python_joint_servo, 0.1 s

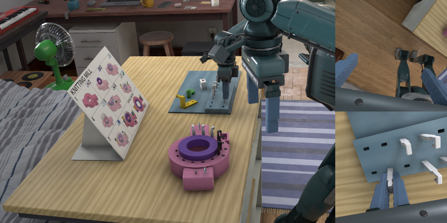R joints 65 99 -79 125 -96 75 47, 299 -427 57, 3 -1 -100, -34 -94 0, 8. L joints 151 56 -121 94 -57 110 -145, 387 331 388, 0 0 -100, 0 -100 0, 110. Torso joints 386. Base. Camera 608 1077 800, -5 -89 -46, -99 11 -10
right.servo_j([1.134, 1.736, -1.385, 2.185, -1.682, 1.305, 0.821])
right.gripper.move(0.008)
left.servo_j([2.641, 0.974, -2.108, 1.635, -0.988, 1.923, -2.535])
left.gripper.move(0.110)
torso.move(0.386)
base.move(0.000, 0.000, 0.000)

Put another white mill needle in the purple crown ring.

right.servo_j([1.189, 1.746, -1.385, 2.194, -1.655, 1.352, 0.813])
right.gripper.move(0.005)
